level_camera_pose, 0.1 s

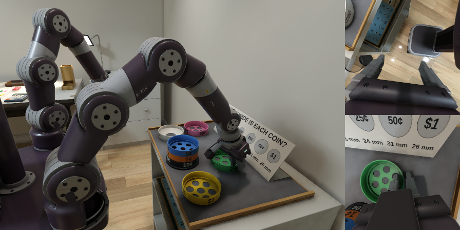R 241 445 596, 35 90 24, 57 -1 -82, 22. L -263 417 821, 23 94 -25, -82 5 -57, 94. Camera 486, 1 40 92, 100 -1 0
R560611399535590524557499418022 L434604455523594475418505443094

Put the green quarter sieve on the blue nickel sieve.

R560611399536590524557499418000
